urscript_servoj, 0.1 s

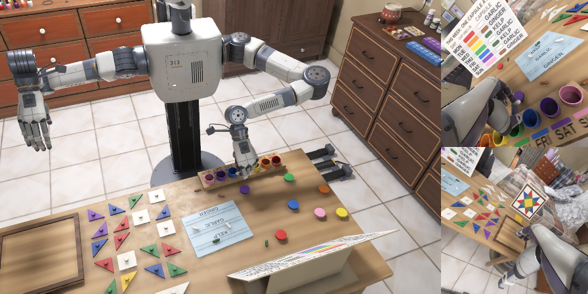R joints -40 73 82 119 89 -96 12, 354 -493 278, 0 0 -100, 100 0 0, 96, tips 15 -12 123, 21 106 124, 4 106 125, -13 107 122, -28 104 102. L joints 86 40 -100 125 -137 84 -84, 491 109 53, 1 0 -100, -100 -9 -1, 0, tips 18 -36 106, 19 -56 107, 7 -44 68, -10 -42 60, -22 -41 54. Torso joints 580. Base. Camera 1266 -197 1025, -68 20 -71, 27 96 1
servoj([-0.6967, 1.2662, 1.4395, 2.0811, 1.5553, -1.6792, 0.2102]) # right
rq_move(0) # right
set_thumb([0.015, -0.012, 0.123]) # right
set_index([0.021, 0.106, 0.124]) # right
set_middle([0.004, 0.106, 0.125]) # right
set_ring([-0.013, 0.107, 0.122]) # right
set_little([-0.028, 0.104, 0.102]) # right
servoj([1.5047, 0.6981, -1.7491, 2.1808, -2.3957, 1.4614, -1.4660]) # left
rq_move(255) # left
set_thumb([0.018, -0.036, 0.106]) # left
set_index([0.019, -0.056, 0.107]) # left
set_middle([0.007, -0.044, 0.068]) # left
set_ring([-0.010, -0.042, 0.060]) # left
set_little([-0.022, -0.041, 0.054]) # left
set_torso([0.580])
set_base([0.000, 0.000, 0.0000])

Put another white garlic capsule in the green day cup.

servoj([-0.6971, 1.2670, 1.4393, 2.0814, 1.5544, -1.6794, 0.2105]) # right
servoj([1.4937, 0.7859, -1.7716, 2.2793, -2.4306, 1.4671, -1.4561]) # left
set_thumb([0.018, -0.038, 0.105]) # left
set_index([0.019, -0.055, 0.106]) # left
set_ring([-0.010, -0.041, 0.060]) # left
set_little([-0.021, -0.040, 0.055]) # left
set_base([0.000, 0.000, 0.0002])
